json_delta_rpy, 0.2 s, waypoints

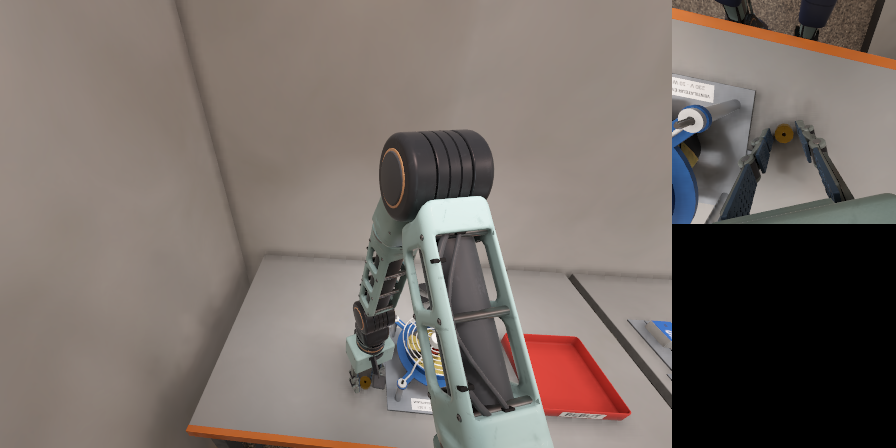R 359 104 823, 0 0 -100, -47 88 0, 42. Base. Camera 7 144 1575, 81 9 -59, 11 -99 0

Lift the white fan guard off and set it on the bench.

{"arm": {"position": {"x": 0.1, "y": 0.0, "z": 21.3}, "rotation": {"roll": 0.0, "pitch": 0.0, "yaw": -0.2}}, "base": {"forward": -0.2, "left": 0.1, "turn_left": 0.0}}
